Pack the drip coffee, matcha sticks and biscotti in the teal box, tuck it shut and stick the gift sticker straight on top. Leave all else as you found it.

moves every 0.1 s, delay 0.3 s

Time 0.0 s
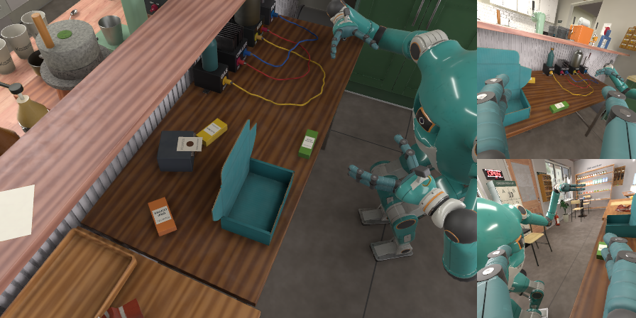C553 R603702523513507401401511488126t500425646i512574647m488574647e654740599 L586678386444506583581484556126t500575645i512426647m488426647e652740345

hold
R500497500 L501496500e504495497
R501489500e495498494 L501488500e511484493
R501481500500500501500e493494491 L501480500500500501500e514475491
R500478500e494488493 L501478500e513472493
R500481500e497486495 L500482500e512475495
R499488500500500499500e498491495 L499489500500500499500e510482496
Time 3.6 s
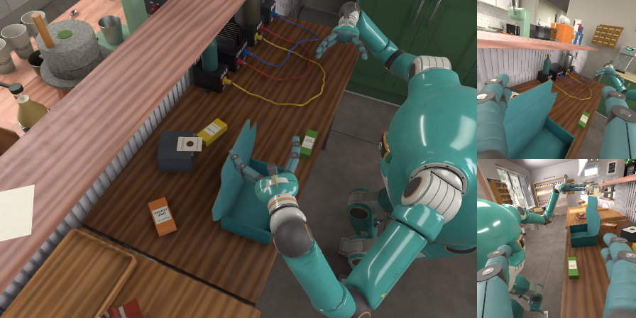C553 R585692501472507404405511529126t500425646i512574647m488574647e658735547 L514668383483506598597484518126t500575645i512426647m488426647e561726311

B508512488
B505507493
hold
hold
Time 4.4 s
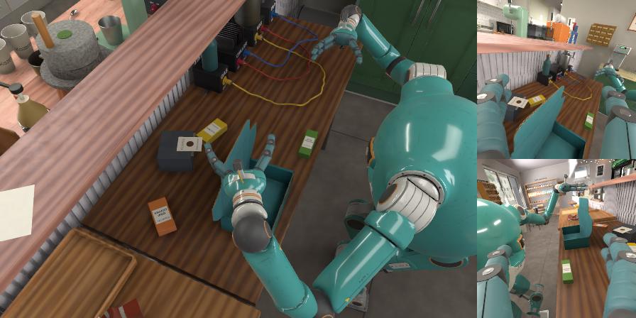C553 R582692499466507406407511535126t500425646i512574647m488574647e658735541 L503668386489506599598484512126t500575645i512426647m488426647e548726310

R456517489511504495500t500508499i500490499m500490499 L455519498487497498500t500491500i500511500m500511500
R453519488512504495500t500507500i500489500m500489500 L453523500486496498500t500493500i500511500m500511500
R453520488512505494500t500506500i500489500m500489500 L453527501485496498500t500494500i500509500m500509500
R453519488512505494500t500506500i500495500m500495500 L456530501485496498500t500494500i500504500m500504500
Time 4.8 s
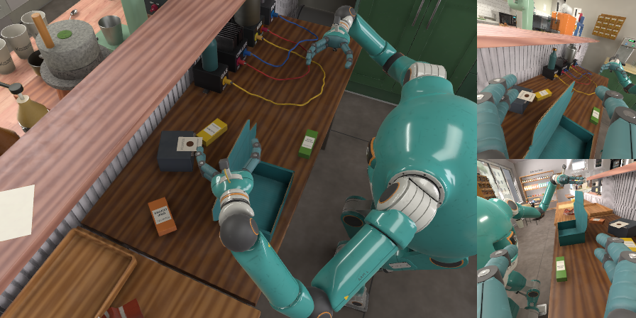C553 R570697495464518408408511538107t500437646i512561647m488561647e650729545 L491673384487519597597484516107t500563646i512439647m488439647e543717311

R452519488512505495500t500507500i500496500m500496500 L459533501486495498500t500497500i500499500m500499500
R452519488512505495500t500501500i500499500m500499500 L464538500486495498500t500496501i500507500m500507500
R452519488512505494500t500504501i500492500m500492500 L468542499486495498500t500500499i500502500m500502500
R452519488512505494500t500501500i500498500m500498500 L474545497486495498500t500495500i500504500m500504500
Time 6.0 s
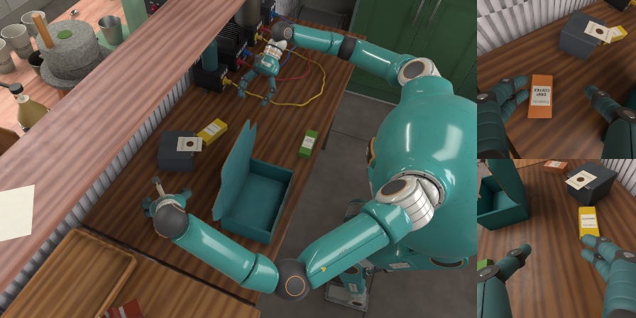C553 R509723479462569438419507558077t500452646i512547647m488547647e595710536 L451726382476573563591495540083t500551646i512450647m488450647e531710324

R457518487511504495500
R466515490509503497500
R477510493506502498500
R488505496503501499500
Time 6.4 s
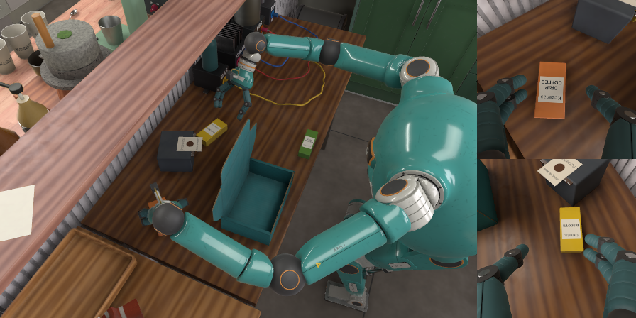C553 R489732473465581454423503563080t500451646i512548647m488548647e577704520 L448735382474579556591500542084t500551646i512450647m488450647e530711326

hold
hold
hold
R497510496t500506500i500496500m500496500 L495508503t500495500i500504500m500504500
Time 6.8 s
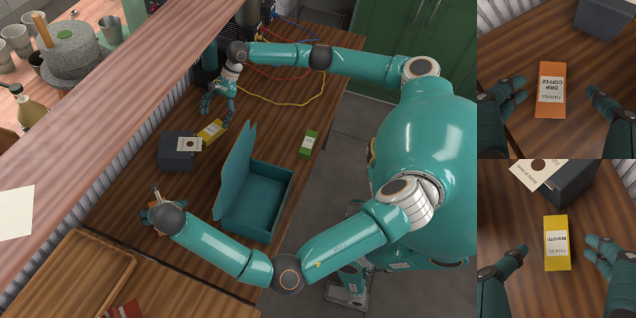C553 R481736471467586461424500565080t500451646i512548647m488548647e571701512 L448735382474579556591500542084t500551646i512450647m488450647e530711326

R494520492 L491517506
R493526492500499500500i500495500m500495500 L492522506i500504500m500504500
R495524494i500495500m500495500 L495521503i500504500m500504500
R498521497i500495500m500495500 L498518501t500499500i500504500m500504500
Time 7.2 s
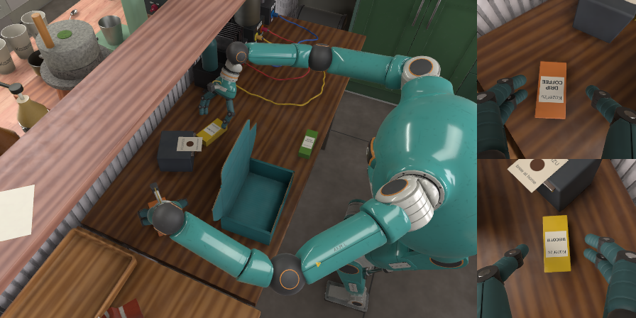C553 R480738469466586461424500565076t500453646i512546647m488546647e571703511 L446738383474579556591500542080t500549646i512451647m488451647e530712328

R500517499t500503500i500495500m500495500 L500514501t500498500i500504500m500504500
R500509500t500504500i500495500m500495500 L500508500t500497500i500505500m500505500
Rt500504500i500495500m500495500 L500503500i500505500m500505500
Rt500505500i500495500m500495500 Lt500496500i500505500m500505500
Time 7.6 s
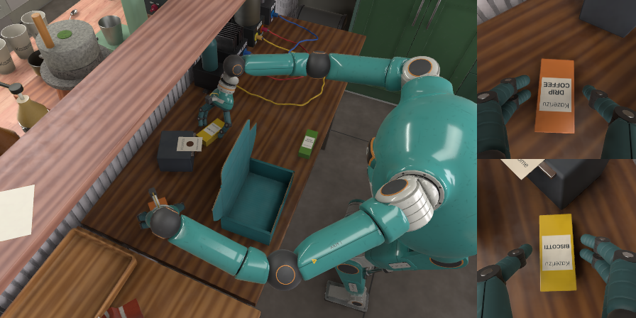C553 R479748467467586460423500564067t500456646i512541647m488541647e570708508 L444746384474579556591500542073t500546646i512456647m488456647e530715329

Rt500505500i500495500m500495500 L500500500t500496500i500505500m500505500
Rt500505500i500495500m500495500 Lt500496500i500505500m500505500
Rt500506500i500495500m500495500 Lt500495500i500505500m500505500
Rt500506500i500494500m500495500 Lt500495500i500505500m500505500
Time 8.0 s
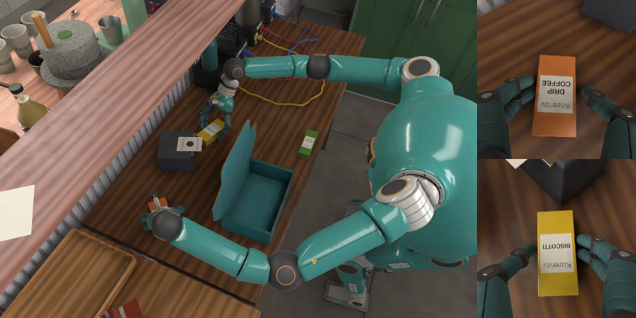C553 R478749467466585460423500564057t500462646i512535647m488537647e570708508 L444747384474579556591500542064t500543646i512461647m488461647e530715329

Rt500502500i500498500m500495500 Lt500495500i500505500m500505500
Rt500500499i500500499m500494499 Lt500495500i500506500m500506500
Lt500498499i500502499m500502499
R500501500t500502499i500498499m500499499 Lt500493499i500505499m500505499
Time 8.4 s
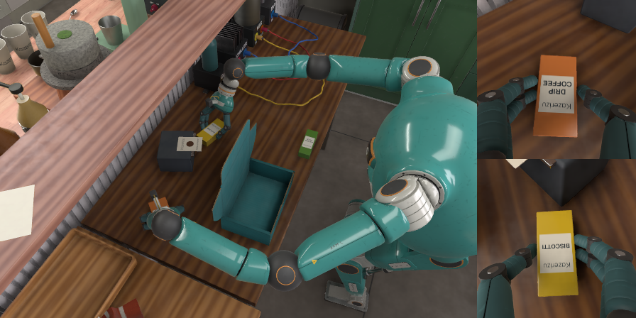C553 R479749467466585460423500564048t500467646i512531647m488533647e571708508 L444747384474579556591500542053t500537646i512467647m488467647e530715329

Rt500508499i500495500m500497500 L499500500t500488497i500508498m500508498
Rt500512498i500492499m500494499 Lt500486497i500509498m500509498
Rt500514497i500490498m500491499 Li500510498m500510498
Ri500489498m500490498 Lm500511498
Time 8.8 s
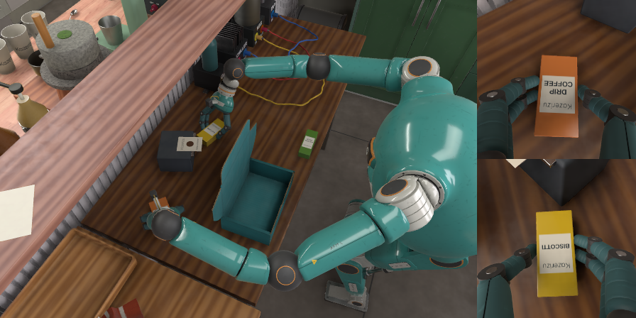C553 R479749467466585460423500564047t500467645i512531646m488531646e570708508 L444747384474579556591500542050t500536646i512468647m488468647e530715329

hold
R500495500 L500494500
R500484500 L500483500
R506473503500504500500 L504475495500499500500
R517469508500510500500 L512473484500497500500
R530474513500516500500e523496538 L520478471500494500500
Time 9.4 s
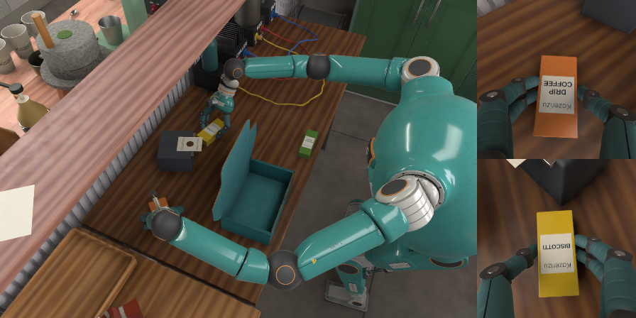C553 R479748467467586460424500564044t500469645i512530647m488531646e570707508 L444746384474579556591500542049t500535645i512469647m488469647e529714329

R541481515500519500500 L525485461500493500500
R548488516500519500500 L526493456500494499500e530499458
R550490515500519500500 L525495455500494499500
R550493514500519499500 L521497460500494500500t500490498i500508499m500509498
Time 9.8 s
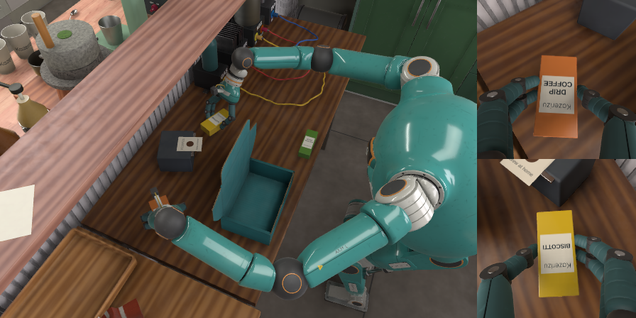C553 R487737472460586467436499577044t500469645i512530647m488531646e579705523 L450735375470579554588501548049t500535645i512469647m488469647e536711316

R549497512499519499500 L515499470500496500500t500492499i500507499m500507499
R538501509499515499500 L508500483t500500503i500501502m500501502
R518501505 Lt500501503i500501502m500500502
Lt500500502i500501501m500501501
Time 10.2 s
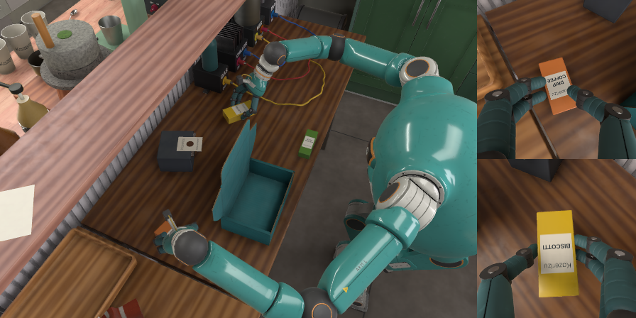C553 R509733479452586480460499592044t500469645i512530647m488531646e594706537 L460733357465579551583501556024t500521643i512480645m488480645e548709302

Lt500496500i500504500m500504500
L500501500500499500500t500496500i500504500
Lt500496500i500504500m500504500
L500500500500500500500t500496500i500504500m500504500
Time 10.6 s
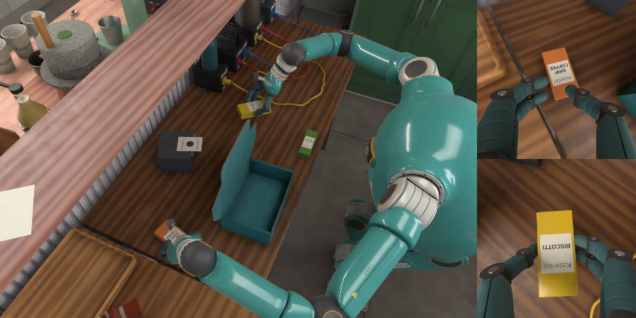C553 R516733481451586484469500595044t500469645i512530647m488531646e597706539 L461733355465579551583500556021t500520645i512482646m488482646e549709301

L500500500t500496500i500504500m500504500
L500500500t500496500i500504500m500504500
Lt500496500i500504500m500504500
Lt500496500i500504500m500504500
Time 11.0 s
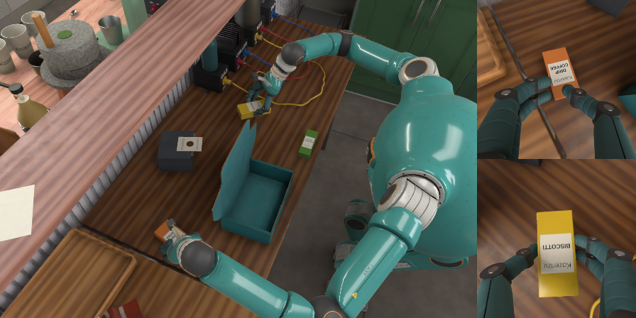C553 R516733481451586484469500595044t500469645i512530647m488531646e597706539 L461733355465579551583500556011t500515645i512487646m488486646e549709301

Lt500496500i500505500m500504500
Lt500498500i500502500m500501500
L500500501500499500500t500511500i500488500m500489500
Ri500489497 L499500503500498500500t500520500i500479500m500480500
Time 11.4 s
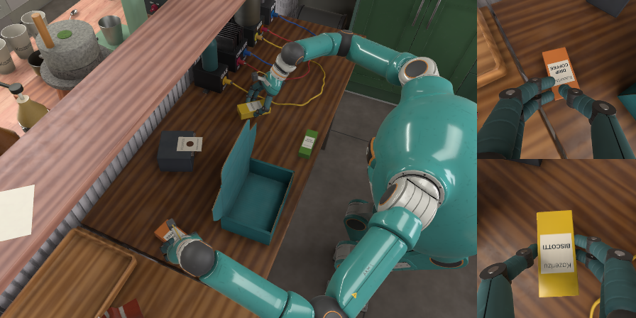C553 R516733481451586484469500595044t500469645i512530647m488531646e597706539 L461733355465579551583500556002t500510645i512491646m488491646e549709301

L499501504500496500500t500526500i500475500m500474500
L498501505500495500500t500527500i500472500m500472500
L498501506500495500500t500521500i500478500m500478500
L498500508500494500500m500487500
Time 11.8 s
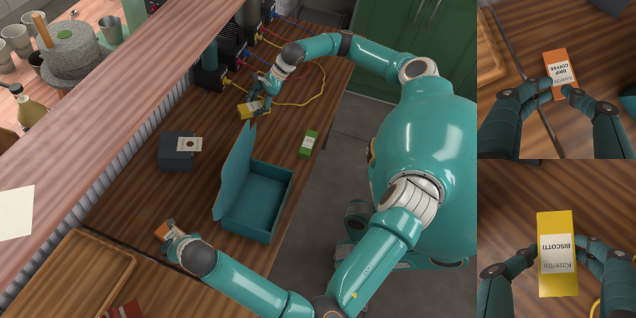C553 R516733481451586484469500595044t500469645i512530646m488531646e597706539 L461733355464579550581500558027t500523645i512479647m488479646e549709301

L497501509500493500500
L497501509500492500500
L497501509500492500500
L497501509500492500500
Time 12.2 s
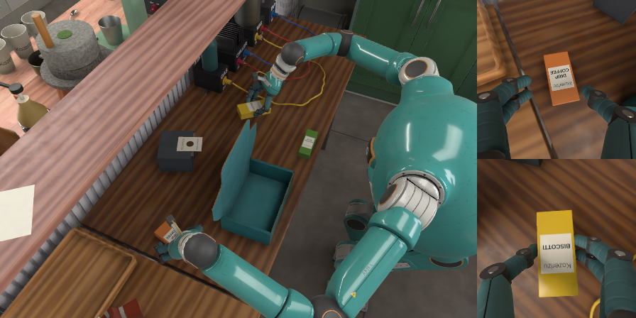C553 R516733481451586484469500595044t500469645i512530646m488531646e597706539 L460734358460579547576500565075t500547646i512454647m488454647e549709301

L497501508500493500500
L498501508500494500500
L498500506500495500500
L499501504500496500500
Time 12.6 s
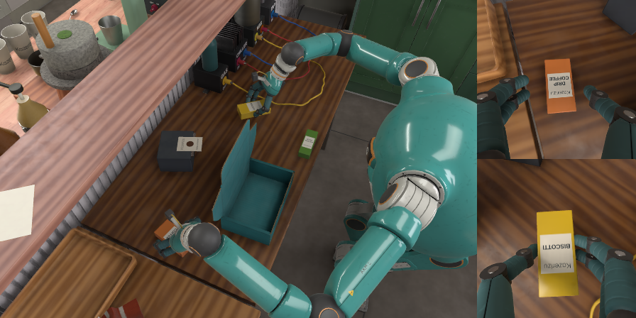C553 R516733481451586484469500595044t500469645i512530646m488531646e597706539 L458734362455579542568500573077t500548645i512453647m488453647e547709303

L499501504500497500500
L499501503500497500500
L499500502
hold
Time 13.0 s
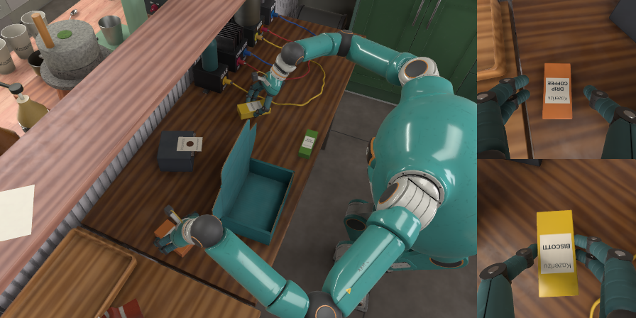C553 R516733481451586484469500595044t500469645i512530646m488531646e597706539 L458735364452579538563500578077t500548645i512453647m488453647e546709304

L500500500
hold
hold
hold
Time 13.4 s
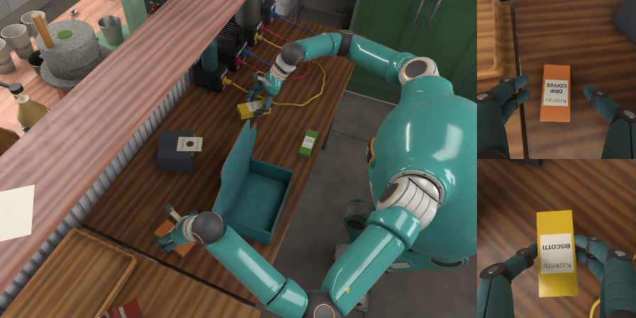C553 R516733481451586484469500595044t500469645i512530646m488531646e597706539 L457735365451579537561500579077t500548645i512453647m488453647e546709304

hold
L501500499
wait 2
L500502501t500499500i500501500m500501500
L498511502t500495500i500505500m500505500
L497520503
L497523502t500496500i500505500m500505500
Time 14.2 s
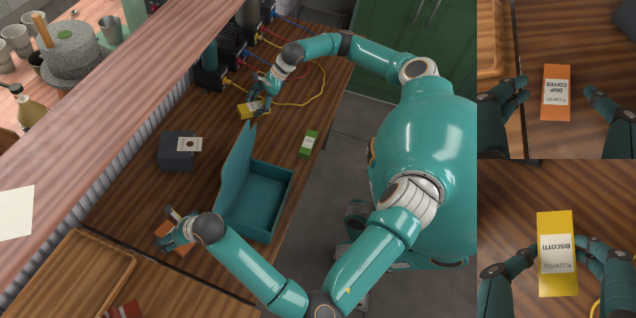C553 R516733481451586484469500595044t500469645i512530646m488531646e597706539 L458735365451579537561500579077t500548645i512453647m488453647e546709304

L498522502i500502500m500502500
L499519501t500494500i500505500m500505500
L500515500t500498500i500502500m500502500
L500508500t500493499i500506499m500506499
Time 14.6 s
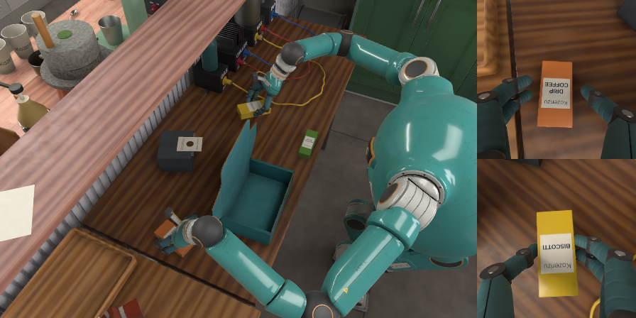C553 R516733481451586484469500595044t500469645i512530646m488531646e597706539 L456743366451579537561500579068t500543645i512458647m488458647e546713305

Lt500501500i500499500m500499500
L500500500
hold
R501500500 Lt500495500i500505500m500505500
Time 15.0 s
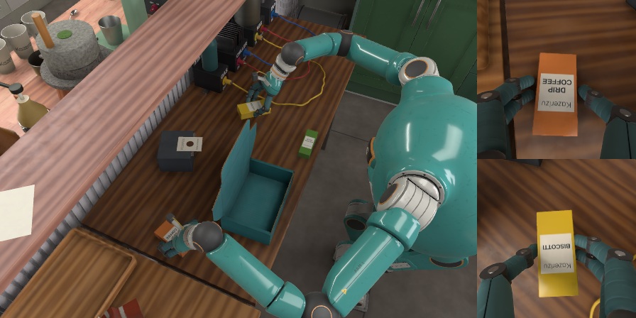C553 R516733481451586484469500595044t500469645i512530646m488531646e597706539 L456748366451579537561500579058t500538645i512463646m488463646e547715305

R506500501500502500500 Lt500495500i500505500m500505500
R510501502500504500500 L501501499t500495500i500505500m500505500
R511501502500505500500 Lt500495500i500505500m500505500
R508501502500504500500 L500499500t500495500i500505500m500505500
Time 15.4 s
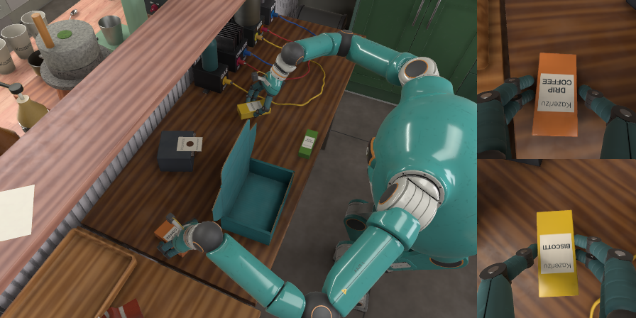C553 R516733481451586484469500595044t500469645i512530646m488531646e598706539 L456748366451579537561500579058t500538645i512463647m488463647e547715305

R504500501 L500492501t500499500i500501500m500501500
L499484500t500495499i500503499m500503499
L501477495500498500500t500490498i500507499m500506499
L504476489500496500500t500487497i500510498m500509498
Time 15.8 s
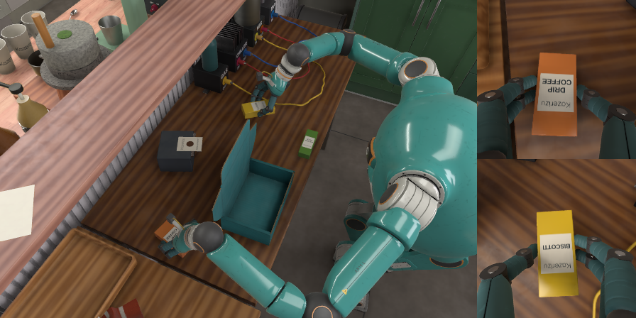C553 R520734482450586487475500597044t500469645i512530646m488531646e600706540 L456748366451579537561500579052t500535646i512466647m488466647e547714305

L508478481500494500500e510488487
L511482475500493500500t500487497i500511498m500510498
Ri500488497m500491499 L511488478500494500500
L508494485500496500500
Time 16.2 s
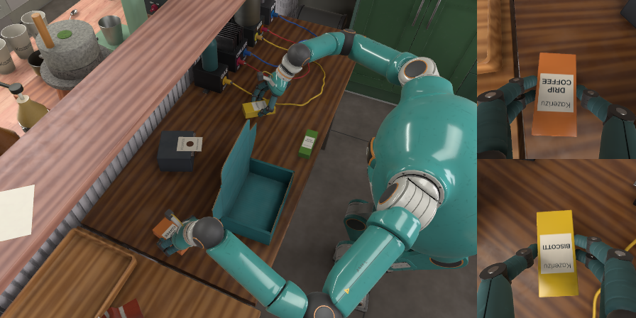C553 R520734482450586487475500597044t500469645i512530646m488531646e600706540 L457739363450579535558500582050t500533645i512466647m488466646e549709301

L504498493
L501499498
hold
hold
